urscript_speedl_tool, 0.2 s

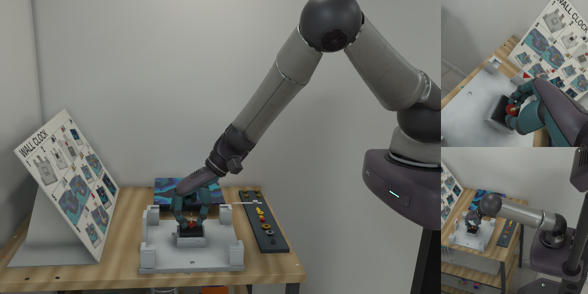R -53 447 875, 0 100 0, -99 0 -11, 18, tips 15 29 124, 24 63 125, 6 61 124, -10 43 56, -22 41 51. Base. Camera 1352, 1 28 96, 100 -4 0

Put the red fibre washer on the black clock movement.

speedl(in_tool([-0.003, 0.000, 0.004, 0.00, 0.00, 0.00]), a=5)
rq_move(248)
set_thumb([0.000, 0.000, 0.000])
set_index([0.000, 0.000, 0.000])
set_middle([0.000, 0.000, 0.000])
set_ring([0.000, 0.000, 0.000])
set_little([0.000, 0.000, 0.000])
set_base([0.000, 0.000, 0.00])
